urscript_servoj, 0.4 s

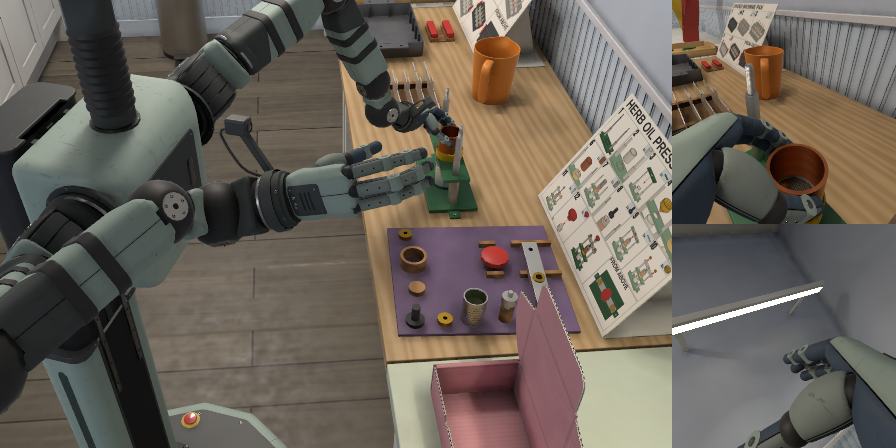R joints 143 61 73 141 36 62 31, 475 -134 604, 70 70 11, 61 -67 42, 81, tips 13 -10 103, 18 89 104, 3 90 105, -11 90 102. L joints 132 50 -23 101 4 42 55, 458 613 141, 75 6 -66, 9 -100 1, 45, tips 13 -9 105, 20 -67 105, 5 -67 105, -8 -36 47. Torso joints 786. Base. Camera 584 -730 1032, -21 73 -65, 96 27 -1
servoj([2.4969, 1.0584, 1.2665, 2.4535, 0.6252, 1.0884, 0.5325]) # right
rq_move(0) # right
set_thumb([0.013, -0.010, 0.103]) # right
set_index([0.018, 0.089, 0.104]) # right
set_middle([0.003, 0.090, 0.105]) # right
set_ring([-0.011, 0.090, 0.102]) # right
servoj([2.3085, 0.8709, -0.4026, 1.7543, 0.0669, 0.7401, 0.9573]) # left
rq_move(112) # left
set_thumb([0.013, -0.009, 0.105]) # left
set_index([0.020, -0.067, 0.105]) # left
set_middle([0.005, -0.067, 0.105]) # left
set_ring([-0.008, -0.036, 0.047]) # left
set_torso([0.786])
set_base([0.000, 0.000, 0.0000])

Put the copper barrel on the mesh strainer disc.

servoj([2.4963, 1.0586, 1.2665, 2.4531, 0.6236, 1.0885, 0.5309]) # right
servoj([2.2915, 0.8770, -0.3935, 1.7458, 0.0615, 0.7445, 0.9547]) # left
rq_move(119) # left
set_thumb([0.013, -0.008, 0.105]) # left
set_base([0.000, 0.000, -0.0003])
